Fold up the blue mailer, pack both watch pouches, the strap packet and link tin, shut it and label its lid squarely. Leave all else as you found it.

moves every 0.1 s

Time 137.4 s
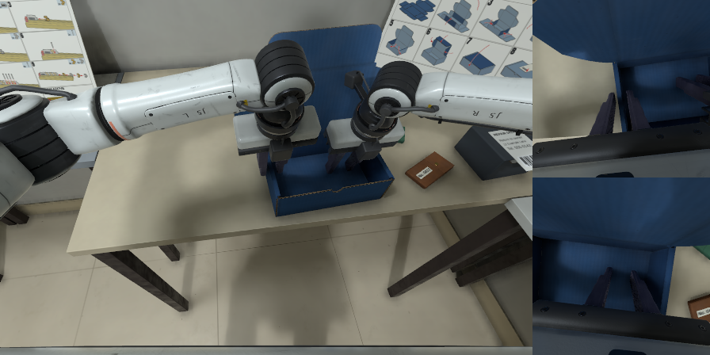C554 R545622348496597524598500517038e609539291 L505607337496597524598499520024e435551303 E500554

L496478503498498509500
L495486500498497511500e521478505
L494495499498498509500e512482503
L493502499499499506500e506488502
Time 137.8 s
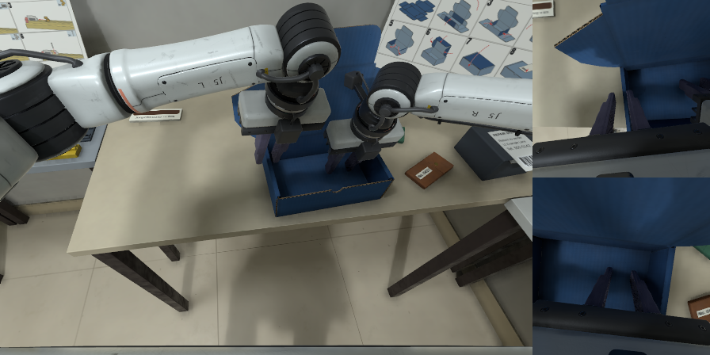C554 R545622348496597524598500517038e609540291 L502601337483596521597513523024e442543305 E500554

L496507500e502494501
L500508501e498497500
L500509501e498498500
L500509500e499499500
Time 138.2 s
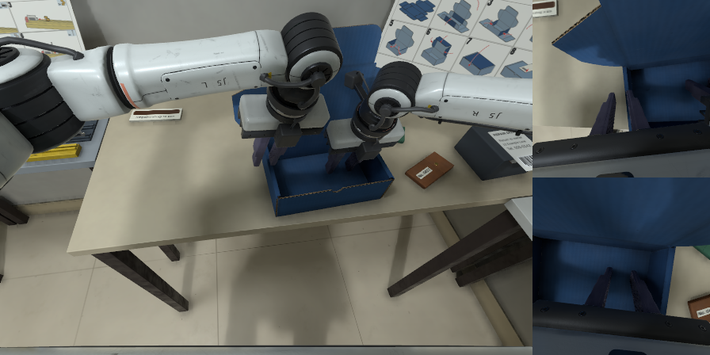C554 R546622348496597524598500517038e609540291 L502602337480596521596515523023e442541305 E500554

L500513500499500500500
L499514500
L499513500
hold
hold
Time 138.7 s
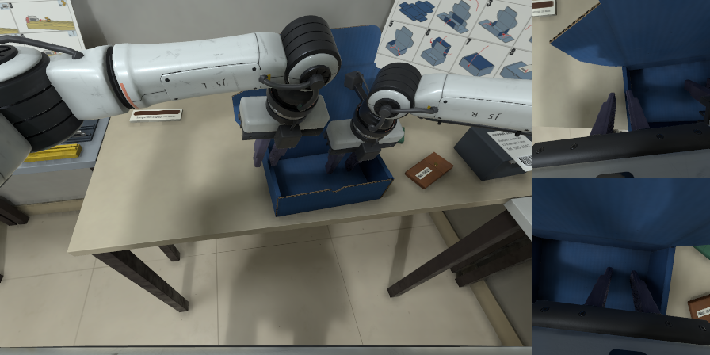C554 R546622348496597525598500517038e609540291 L502603337481596522596514523023e442541305 E500554

R501494499 L500503500
R501479499 L502494500499500500500
R501466501 L506493498501502494500
R504463499 L509498494502503489500
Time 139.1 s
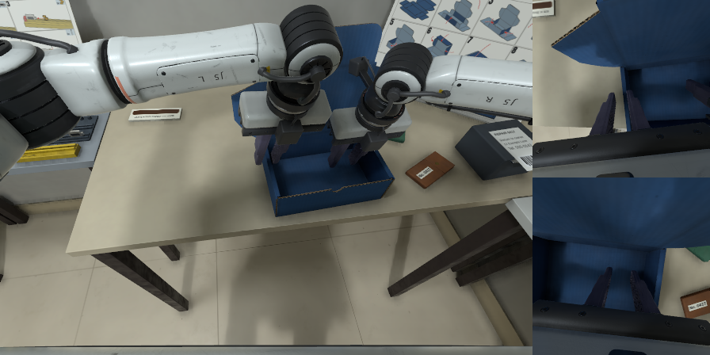C554 R546614347496597524599500517038e610536289 L503601336485596522597510522024e440540304 E500554

R511463497 L506510494502502490500
R518463495 L504520497501501494500
R523462494 L502527499500501497500
R522465494 L501526500
